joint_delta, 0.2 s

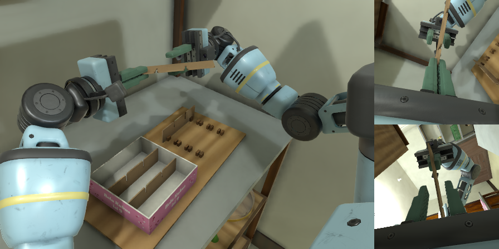R joints 65 3 -7 70 -77 94 38, 552 -38 301, -19 98 5, -23 1 -97, 28. L joints 60 24 -27 93 106 -57 50, 555 49 302, 17 -98 -5, -23 1 -97, 2. Torso joints 462. Base. Camera 140 345 559, 54 -58 -61, -70 -71 6

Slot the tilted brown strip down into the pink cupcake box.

R482492493537496485521500 L500500500500500500500498
